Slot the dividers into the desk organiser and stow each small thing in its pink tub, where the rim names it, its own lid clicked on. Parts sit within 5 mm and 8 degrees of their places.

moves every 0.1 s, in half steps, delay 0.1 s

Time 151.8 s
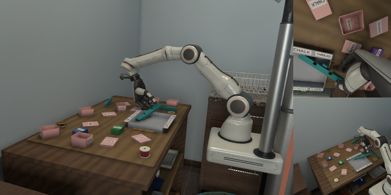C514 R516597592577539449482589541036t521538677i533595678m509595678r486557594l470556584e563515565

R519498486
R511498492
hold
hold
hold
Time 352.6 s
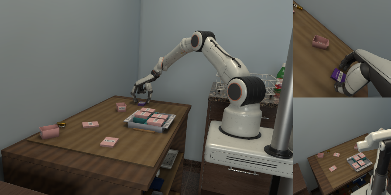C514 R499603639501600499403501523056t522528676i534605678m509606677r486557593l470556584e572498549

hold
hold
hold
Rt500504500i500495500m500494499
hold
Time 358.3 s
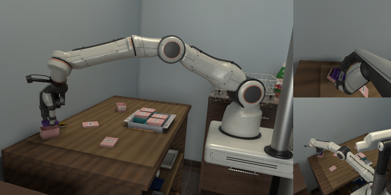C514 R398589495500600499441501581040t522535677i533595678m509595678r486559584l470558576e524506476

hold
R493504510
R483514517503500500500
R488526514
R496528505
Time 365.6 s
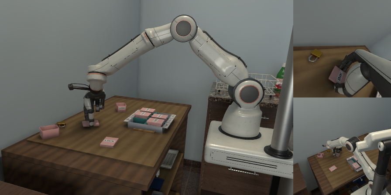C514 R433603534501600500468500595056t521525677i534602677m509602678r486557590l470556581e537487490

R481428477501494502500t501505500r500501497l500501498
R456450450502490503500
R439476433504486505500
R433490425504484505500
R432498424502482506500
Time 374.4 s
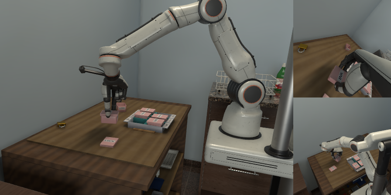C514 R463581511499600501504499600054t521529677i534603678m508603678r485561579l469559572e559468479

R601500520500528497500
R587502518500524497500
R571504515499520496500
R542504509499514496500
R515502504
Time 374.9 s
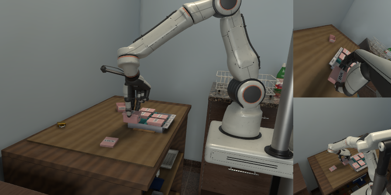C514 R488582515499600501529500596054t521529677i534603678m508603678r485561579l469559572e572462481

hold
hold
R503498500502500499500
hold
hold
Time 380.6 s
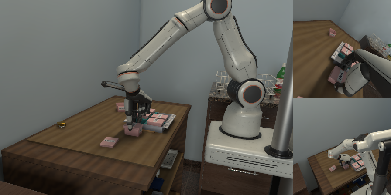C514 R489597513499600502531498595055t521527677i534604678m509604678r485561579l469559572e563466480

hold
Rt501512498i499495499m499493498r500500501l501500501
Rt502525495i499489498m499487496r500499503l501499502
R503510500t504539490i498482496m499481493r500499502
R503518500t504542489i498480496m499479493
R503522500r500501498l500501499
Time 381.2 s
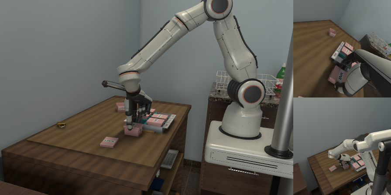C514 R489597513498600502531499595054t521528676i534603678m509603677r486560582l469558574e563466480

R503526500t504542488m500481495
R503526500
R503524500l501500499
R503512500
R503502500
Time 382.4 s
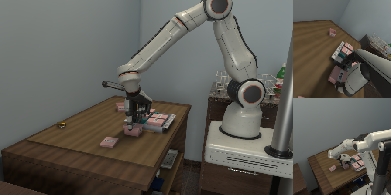C514 R489597513499600502531499595053t521529676i534603678m509603678r486561579l469559572e563466480

R502448503t502520497i499491499m500490498
R504436509t502518497m500491498
R508444534506500498500t501518497i499492499
R511458562512500496500t501517497
R513478575514502495500t501515498i499493499m500492498
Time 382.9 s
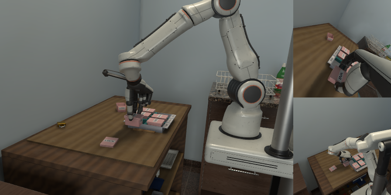C514 R489585514499600503531498595054t521528677i534604678m509604678r486561579l469559572e571462481

R513490575515502497500
R512498563515502497500
R511500549512500496500
R507502527
R503500508
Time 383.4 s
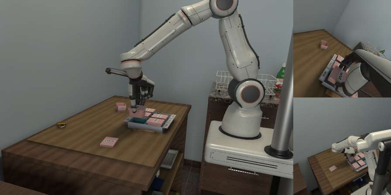C514 R492581533503599514532486594055t521528677i533604678m509604678r486561579l469559572e570463484

hold
hold
hold
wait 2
R502500499
hold
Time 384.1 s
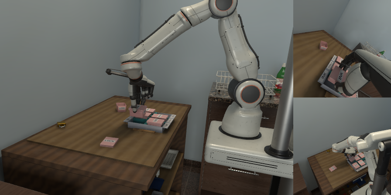C514 R493581535503599516532484594055t521528677i533604678m509604678r486561579l469559572e570463484

hold
Rt500515497
hold
R503508500
R503526500499500498500
R503542500499500496500
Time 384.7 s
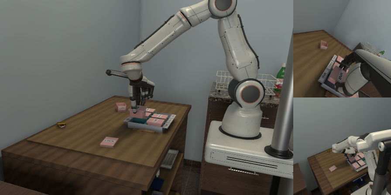C514 R493583535503599516531484594055t521528677i533604678m509604678r486561579l469559572e569463484

R503550500
R503542500
R503528500
R502516499
R503512500
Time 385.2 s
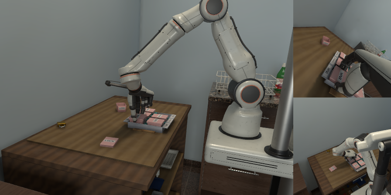C514 R493594535505599516531483594055t521528677i533604678m509604678r486561579l469559572e562467485

R503508500
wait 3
Rt500507499i500497499m500496499
Rt500499500i500499500m500499500
Ri500501500m500501500
Rt500499500i500502500m500502500
Rt500498500i500502500m500502500
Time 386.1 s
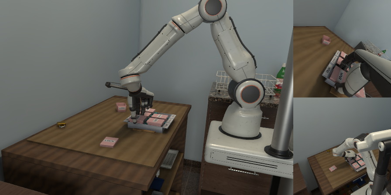C514 R493595535505599516531484594057t520526677i534605678m509605678r486561579l469559572e561467485

Rt500497500i500503500m500503500
Rt500495500i500505500m500505500r500498505l501498504
Rt501497500l500498505
Rt501499500i500502500r500497510l501497508
R503500500r500499506l501498506
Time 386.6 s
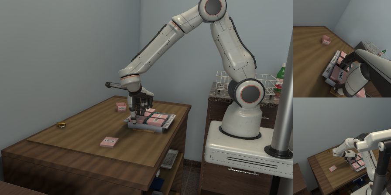C514 R493595535505599516531484594067t520522677i534610678m509610678r486559583l469558575e561467485

R501498502r500500505l500500504
R501492502r500500503l500500502
R502486503r500500503l500500503
R504480502
R504478502r500499502l501500502
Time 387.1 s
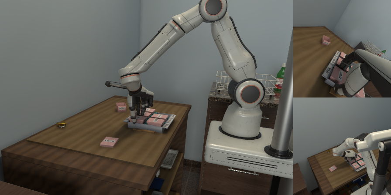C514 R493594535505599516531484594067t521522677i534611678m509611678r486558591l469556582e562467485

R503476500
R501480502r500499501
hold
hold
hold
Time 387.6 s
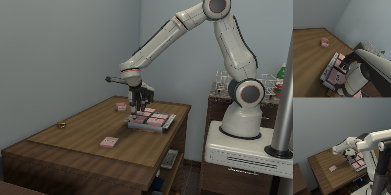C514 R493589536505599516531484594067t521522677i534611678m509611678r486557593l470556584e564465485

R494498499498494501500t500495500i500505500m500505500
R484498499498486501500t500489500i500511500m500511500
R473498500499478498500t500484500i500516500m500515500
R464498499499470498500t500482500i500517500m500517500
R459498498497466500500t500482500i500517500m500517500
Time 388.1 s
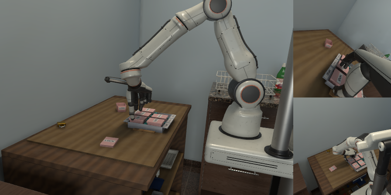C514 R489589535504599515522484596088t521512677i534621678m509621678r486557593l470556584e565465484

R459498498496464501500i500512500m500512500
R457498499497464500500
R456496500498464501500
R454498499498464501500
R456498498497464500500
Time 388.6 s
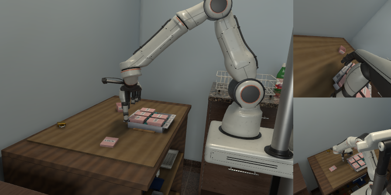C514 R478589535502599513491487599123t521494677i534639678m509638678r486557593l470556584e566465485

R456498498497464500500
R456496500498464501500
R456496500498464501500
R457496499497464500500
R456496498499464498500
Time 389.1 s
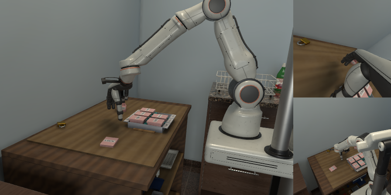C514 R464589535499599511455490589124t521494677i534639678m509639678r486557593l470556584e565465487

R454496499500464500500
R454498499498464501500
R454498499497464500500
R457496499499464498500
R454496499500464500500
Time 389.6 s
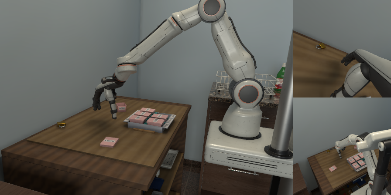C514 R451590534499600510427493568124t521494677i534639678m509639678r486557593l470556584e562467490

R456496500500466500500
R457496499499466498500
R462494498498470501500
R466496500498472501500
R468496501500474500500
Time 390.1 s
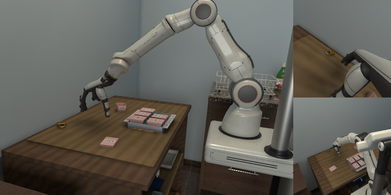C514 R439589533499600509409495541124t521494677i534639678m509639678r486557593l470556584e556471494

R468498501500476500500
R469498498498476501500
R467498499498472501500
R462496498500470500500
R459498498500468500500
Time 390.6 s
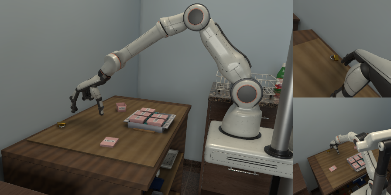C514 R429589533499600510401497517124t521494677i534639678m509639678r486557593l470556584e551476498

R458498496500466500500
R456496498500466500500
R455496496500464500500
R455498496500464500500
R453498497500464500500
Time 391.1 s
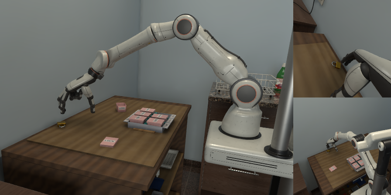C514 R418589533498599511401499488124t521494677i534639678m509639678r486557593l470556584e541486503

R459500498498468501500
R467504499498474501500
R477506499500480503500
R489502498
R499498498498498501500
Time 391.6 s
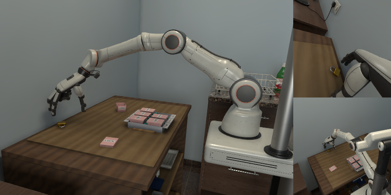C514 R407590532496599511409501459124t521494677i534639678m509639678r486557593l470556584e531501508

hold
hold
R500514507
R499532513
R500548510
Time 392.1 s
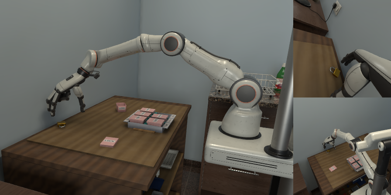C514 R406591533495599511410500456124t521494677i534639678m509639678r486557593l470556584e531502508

R501548502501500502500
R502540499
R502528499
R503518500
R503512500
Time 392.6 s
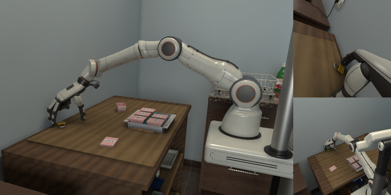C514 R406603534495599511410500456124t521494677i534639678m509639678r486557593l470556584e529507510

hold
hold
hold
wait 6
Rt500505500i500496500m500495500
Rt500511500i500490500m500490500
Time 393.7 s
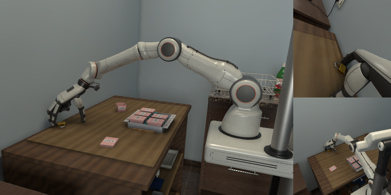C514 R406605534495599511410500456124t521494677i534639678m509639678r486557593l470556584e528508510

Rt500511500i500490500m500489500
Rt500511500i500490500m500489500
Rt500511500i500490500m500502500
Rt500510500i500490500
Rt500510500i500503500
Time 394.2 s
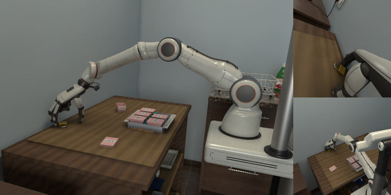C514 R406605534495599511410500456093t521512677i534623678m509628678r486557593l470556584e528508510

Rt500509500
Rt500509500
Rt500509500
Rt500508500i500502500
Rt500508500
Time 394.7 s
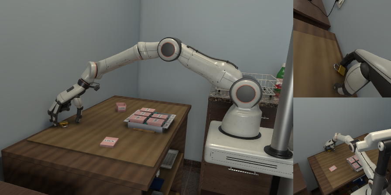C514 R406605534495599511410500456083t521526677i534628679m509632678r486557593l470556584e528508510

Rt500497500i500500499m500498500
Rt500501499i500496500m500495500r500500498l500500498
Ri500498500r500500501l500499500
Rt500501500i500493500m500492500r500500501l500500501
Ri500489500m500488500
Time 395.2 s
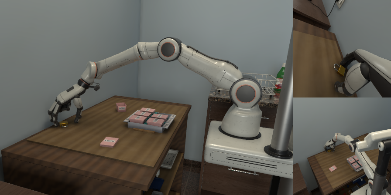C514 R406605534495599511410500456076t521530676i534626678m509627678r486557593l470555584e528508510

Ri500489500m500488500
Rt500501500i500495500m500488499
Ri500504500m500487500
Rm500500499
Rt500502500m500504500
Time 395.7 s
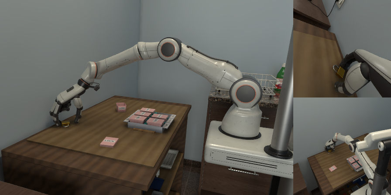C514 R406605534495599511410500456063t521529677i534618678m509608678r486557594l470556585e528508510

Rt500502500
Rt500502500
Rt500499500i500499500m500499500
Rt500505499i500496500m500495499r500500497l501500498
Rt500502500m500495500r499500500l501500500
Ri500491500m500491500
Ri500488500m500490501r500500501l500500501
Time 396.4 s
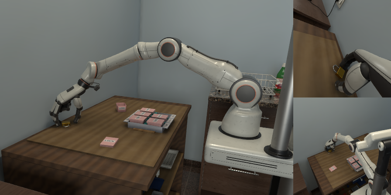C514 R406605534495599511410500456059t521534676i534617678m509610677r486557592l470556584e528508510

Ri500488500m500495500
R503498498t500498500i500498500m499500500
Rt500504499i500501499m500499499r500500498l500500498
Rt501510498i499499499m500496498r500500496l501500496
Rt501516497i499494499m500492498r500500496
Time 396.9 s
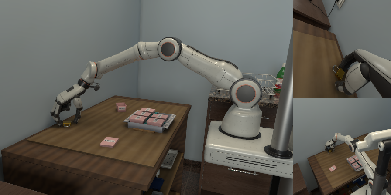C514 R406605534495599511410500456051t521533676i534607678m509604678r486557593l470556584e528507510

Rt501512498r500500496l501501496
Rt500508499i500495500m500494500r500500496l501501496
Ri500495500m500494499r500500496
Rt500506499r500501496l500501497
Rt500504499i500497499m500496499r500501496l500501497
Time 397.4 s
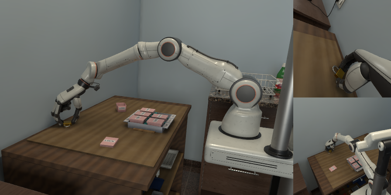C514 R406605534495599511410500456037t522543675i533603678m509598677r486557586l470557578e528507510

Rt500501500i500499500m500497500r499501496l500501497
Rt500499500m500498500r499501497l500501497
R503498500500502500500t500501500i500499500m500499500r500501500l500500499
R503498500500506500500t500501500i500499500m500500499r501500502l500499502
R502498499500510500500t500501500i500501500m500501500l500499502
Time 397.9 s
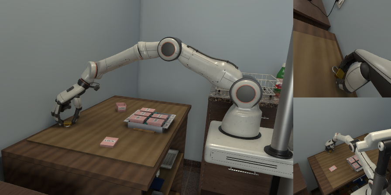C514 R406605534495599511410500457039t522541676i533603678m509598678r486558582l469558574e528507509

R499498496500514500500t500499500i500502500m500502500
R499498496500520500500t500498500i500503500m500502500
R498496494500522500500t500497500i500504500m500503500
R499498496501516502500m500502500
R500498497503508500500i500499500m500501500
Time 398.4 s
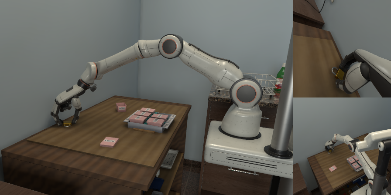C514 R405605533497599511404501471044t522539676i533606678m509601677r487558584l469557576e529504507

Ri500497500
Rt500498500i500497500r499500502l501500502
Rt500497500i500497500
Rt500502500i500496500m500496500r499499510l501498509
Rt500502500i500496500
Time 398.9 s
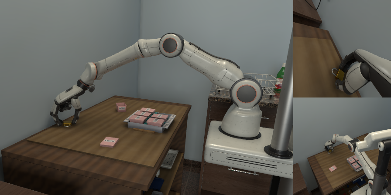C514 R405605532498599512403501475045t522537676i533604678m509602677r486558585l469557577e529503506

Ri500496500m500496500r500500506
Rt500501500i500496500m500496500l500500501
Ri500496500m500496500
Ri500496500m500501500
Rt500497500i500496500
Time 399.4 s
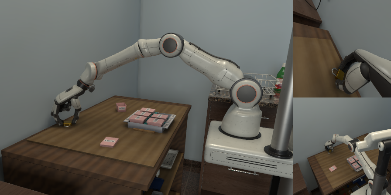C514 R405605532498599512403501475038t522538676i533598678m509597678r486557594l470555585e529503506

Rt499500500i500499500m500499500
Rt500505499i500499499m500496499r500500497l500501497
Ri500499499r500500496l501501496
R503486500m500497499r500500496
R503466500i500498500r500500496l501501496
